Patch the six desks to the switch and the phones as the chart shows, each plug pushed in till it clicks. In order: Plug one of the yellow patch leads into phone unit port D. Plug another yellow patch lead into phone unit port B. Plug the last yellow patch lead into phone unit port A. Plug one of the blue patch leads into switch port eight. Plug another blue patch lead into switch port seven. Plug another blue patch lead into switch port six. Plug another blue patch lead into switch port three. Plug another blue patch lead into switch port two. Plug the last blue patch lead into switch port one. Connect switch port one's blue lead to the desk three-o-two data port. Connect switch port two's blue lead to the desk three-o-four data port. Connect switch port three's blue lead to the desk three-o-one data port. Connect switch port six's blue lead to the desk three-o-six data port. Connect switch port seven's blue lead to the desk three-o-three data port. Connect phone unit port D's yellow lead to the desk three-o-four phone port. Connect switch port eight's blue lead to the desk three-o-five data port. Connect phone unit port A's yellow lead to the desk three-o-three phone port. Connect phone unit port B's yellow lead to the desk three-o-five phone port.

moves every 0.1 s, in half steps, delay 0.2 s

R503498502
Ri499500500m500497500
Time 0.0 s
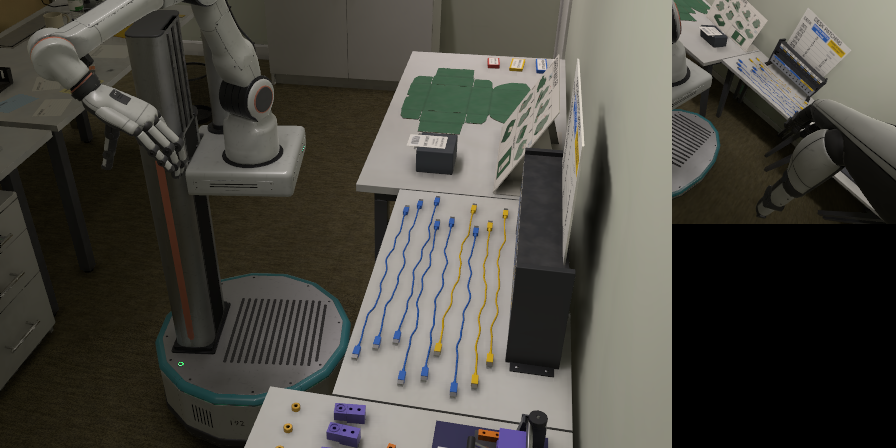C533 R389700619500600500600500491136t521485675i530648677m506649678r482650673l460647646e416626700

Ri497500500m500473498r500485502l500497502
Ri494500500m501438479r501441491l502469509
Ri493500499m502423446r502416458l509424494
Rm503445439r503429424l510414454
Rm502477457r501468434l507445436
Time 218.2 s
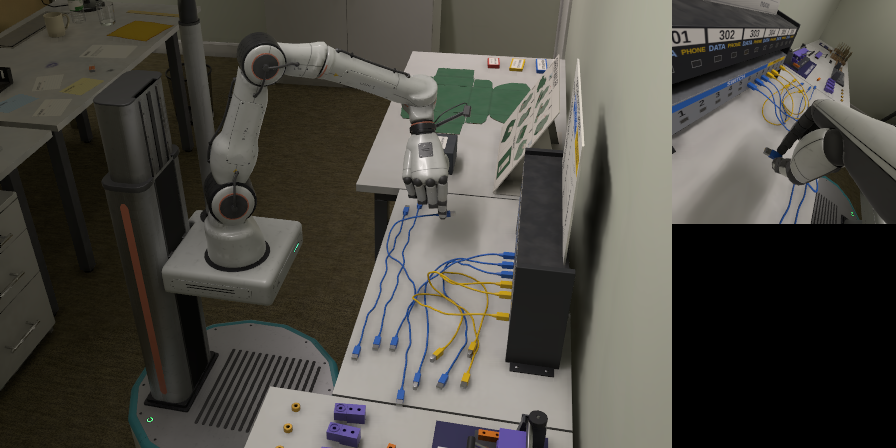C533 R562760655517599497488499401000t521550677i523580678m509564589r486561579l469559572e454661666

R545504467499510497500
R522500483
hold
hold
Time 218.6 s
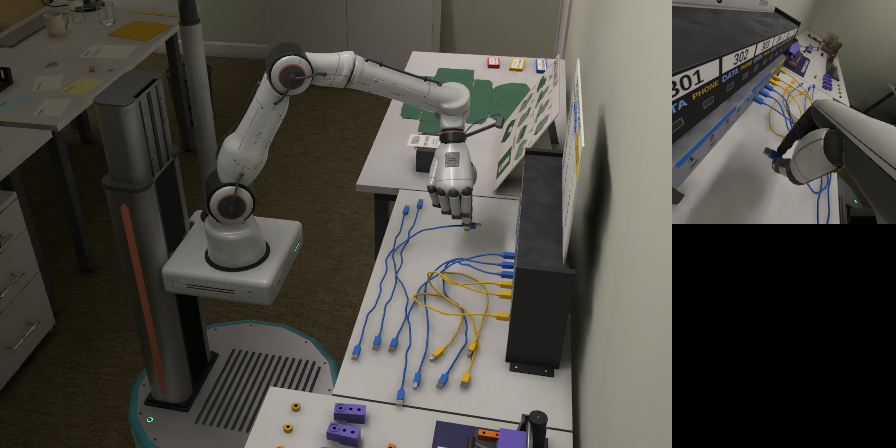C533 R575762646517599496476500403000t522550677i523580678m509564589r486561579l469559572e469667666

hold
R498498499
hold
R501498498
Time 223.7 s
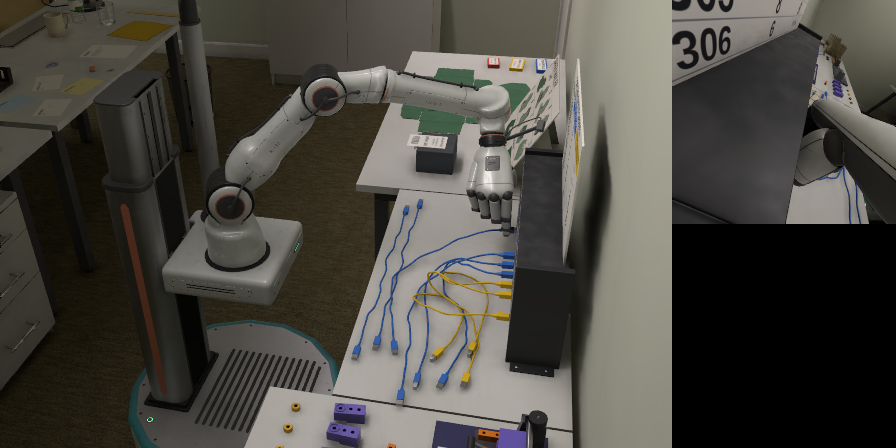C533 R597762640517598496475500403004t519548677i523583679m509564589r486561579l469559572e488681666

Rt501500500m500500503r500496504
Rt502501501m500498510r500497509l501497507
R493500500499500494500m500499506r500499506l501498504
R490500501496500488500m499499510r500500504l501498508
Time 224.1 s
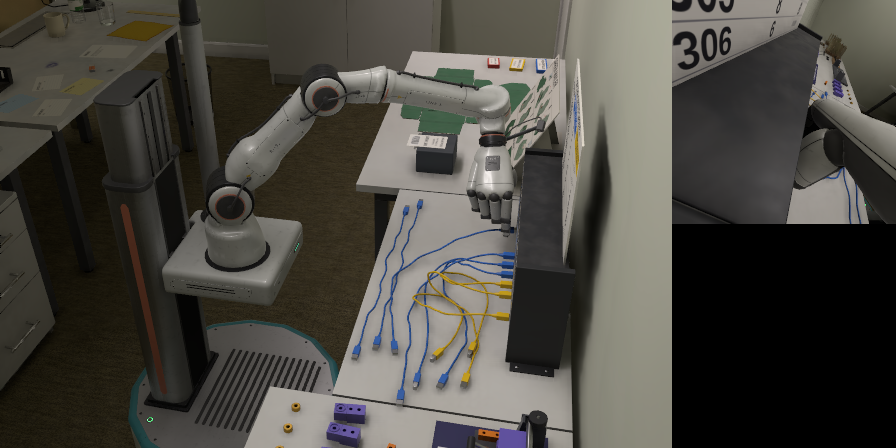C533 R597762640517598496475500403008t519546676i522586678m509563591r486559581l468559573e488681666

R483500504494500480500m499500507r500500503
R481502504494498472500m500500507l501499506
R480504506493498470500r500500503
R480506506492498471500t500504500i500499501r500500504
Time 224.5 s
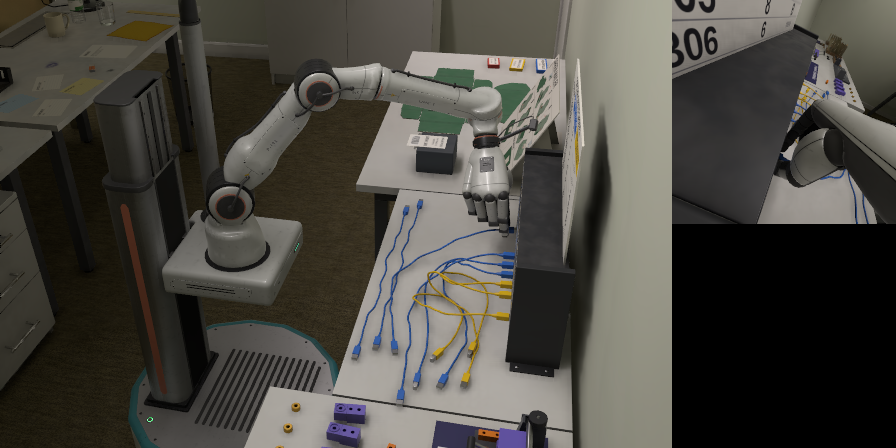C533 R595762640525597493475499403007t521546677i522587678m509561602r486557588l469556582e483677666

R483504504495500478500t500506500i500497501
R486502503498500485500t500506500i500496500
Rt500506500i501493500
Rt500505500i501493500
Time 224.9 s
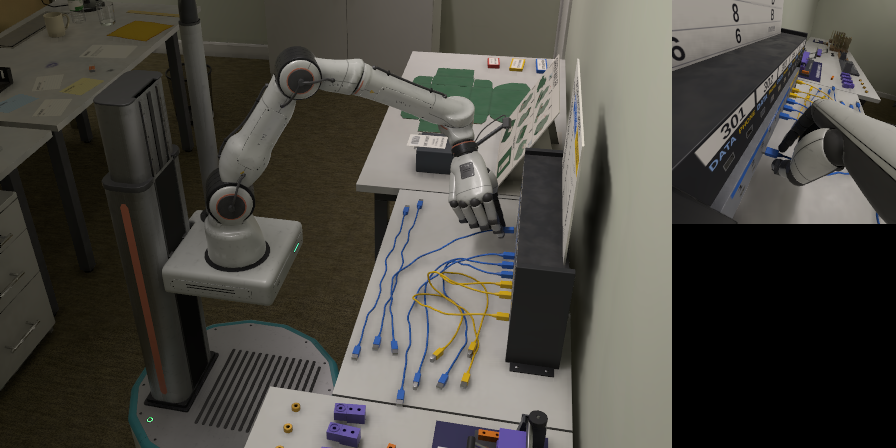C533 R593763641544589489476500403003t521549677i522586679m509562605r486557593l470555585e473670667

Rt500505500i501494500
Rt500501499i500497499
Rt501509497i502489497m500500499r500500499l500501498
Rt501517494i503481493m500500496r500500496l501500496
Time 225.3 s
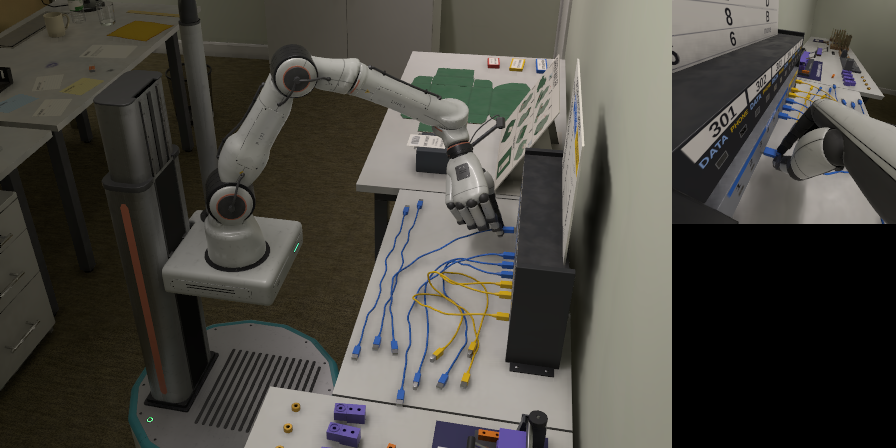C533 R592763642547587489477500403000t521555677i523580679m509562605r486557594l470555585e472669667

Rt502523492i504476491m500499495l501501496
R500498500m500500495r500500496l501501496
Rt501515496i502484495m500500495r500500496l501501496
R503496499m500500496r500500496
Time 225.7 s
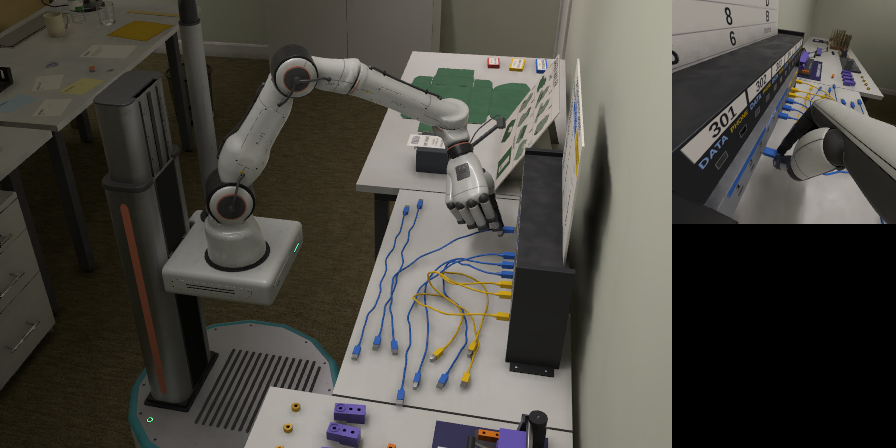C533 R592763641547588489476500403000t521556677i523578679m509562602r486557590l470556581e472669667

R503494499t501516495i503482494m500500496r500501496l500501497
R507496500t502519493i504479492m500500496r500501496l500501497
R512496500t502521492i504477491m500500496r500501496l500501497
R514498497t503522492i505476491m500500496r499501496l500501497
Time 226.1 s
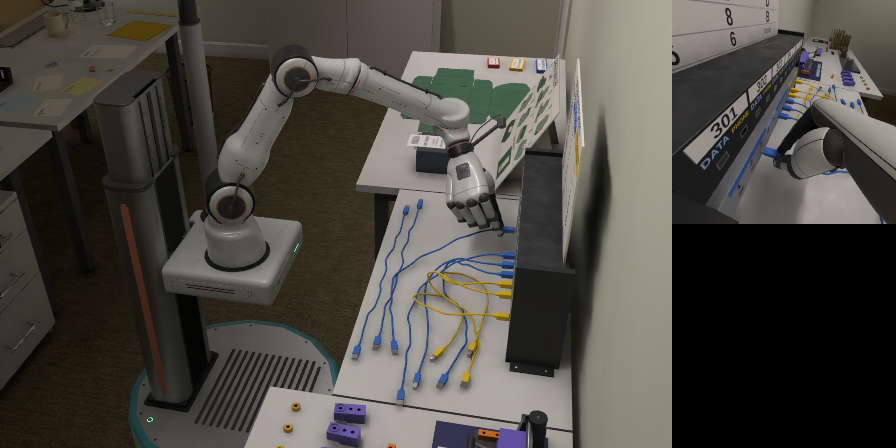C533 R592763642547588489476500403000t521556677i523579679m509561596r486557586l470557577e472669667

R517496496i504476491m500501497l500501497
R520496498499498497500m500501497r499502498l500501498
R523496501
Rm500502499r500502499
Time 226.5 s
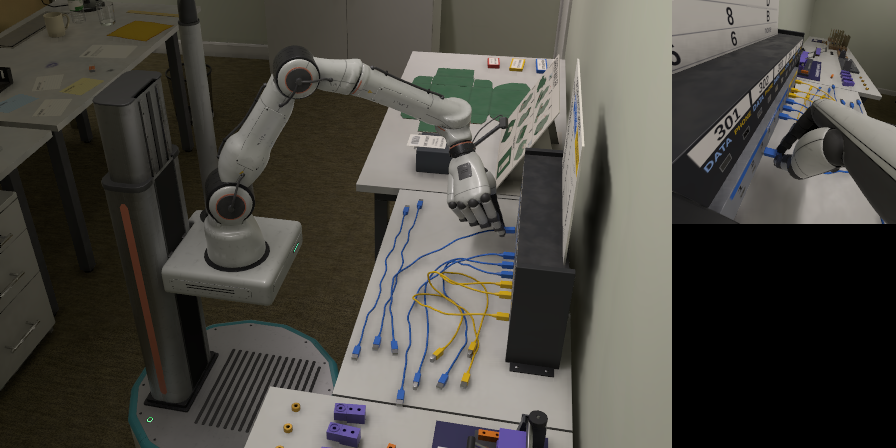C533 R593763641546588488475500403000t520557677i524579679m509562591r486558581l469559573e473670667

hold
hold
R506498499
R498498499
